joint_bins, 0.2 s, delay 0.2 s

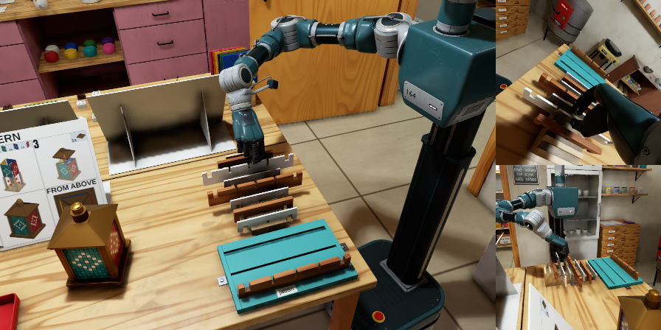R joints 69 61 -74 99 108 -63 -51, 502 -173 117, 0 1 -100, 16 99 1, 12, tips 14 33 124, 24 60 125, 6 60 126, -10 40 66, -22 39 59. Torso joints 744. Base. Camera 905 638 849, -33 -69 -64, -89 45 -3

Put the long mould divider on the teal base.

124 127 127 127 126 132 127 32 128 128 128 128 128 128 128 128 128 128 128 128 128 128 128 128 128 128 128
